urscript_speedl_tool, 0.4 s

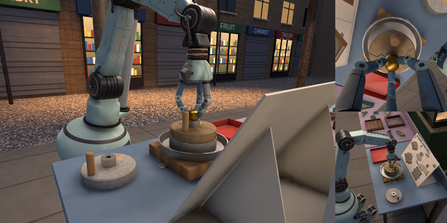R 82 149 596, 0 100 0, -57 1 82, 26, tips 0 -19 147, 22 11 146, -16 10 146. Base. Camera 1118, 0 24 97, 100 -1 0

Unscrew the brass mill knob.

speedl(in_tool([-0.002, -0.001, -0.020, 0.00, -0.01, 1.24]), a=5)
rq_move(192)
set_thumb([0.000, -0.038, 0.011])
set_index([0.040, 0.028, 0.016])
set_middle([-0.035, 0.015, 0.012])
set_base([0.000, 0.000, 0.000])
